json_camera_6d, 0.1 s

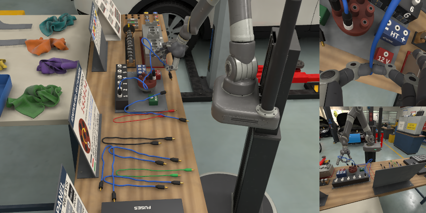R 28 -217 2080, -47 67 57, -40 -74 54, 0, tips 0 -13 157, 30 95 176, 0 7 159, -30 95 177. Base. Camera 1171, 3 -80 -60
{"arm": {"position": [0.028, -0.217, 2.080], "rotation": [-0.787, -0.028, -0.616, -0.399, -0.739, 0.543], "gripper": 0.000, "thumb": [0.000, -0.013, 0.157], "index": [0.030, 0.095, 0.176], "middle": [0.000, 0.007, 0.159], "ring": [-0.030, 0.095, 0.177]}, "base": [0.000, 0.000, 0.000]}

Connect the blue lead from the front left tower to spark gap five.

{"arm": {"position": [0.028, -0.212, 2.081], "rotation": [-0.787, -0.026, -0.617, -0.400, -0.739, 0.542], "gripper": 0.000, "thumb": [0.000, 0.001, 0.148], "index": [0.030, 0.095, 0.176], "middle": [0.000, -0.016, 0.144], "ring": [-0.030, 0.095, 0.176]}, "base": [0.000, 0.000, 0.000]}
